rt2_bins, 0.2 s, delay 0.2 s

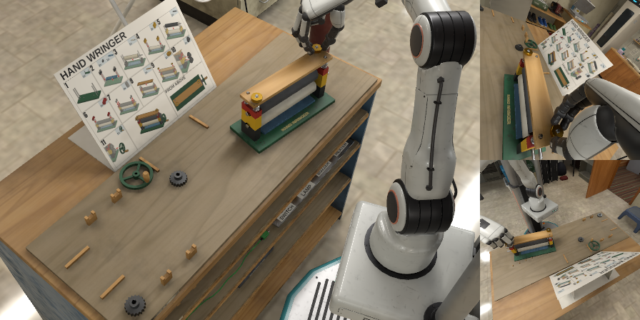R 398 -443 191, -1 1 -100, 93 37 0, 19, tips 17 45 176, 33 84 177, 9 86 177, -13 58 83, -30 57 75. Camera 212 754 1172, 20 -59 -78, -94 -33 1

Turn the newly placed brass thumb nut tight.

0 128 128 128 128 128 126 248 129 127 129 128 129 128 128 129 129 128 129 127 128 129 127
